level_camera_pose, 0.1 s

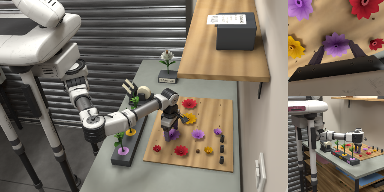R 37 966 974, 0 100 0, -52 0 -86, 80. Base. Camera 997, -6 60 80, 99 10 0
R509741494500600500448500414080 B500500500

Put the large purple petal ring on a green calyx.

R509741494500600500448500414077
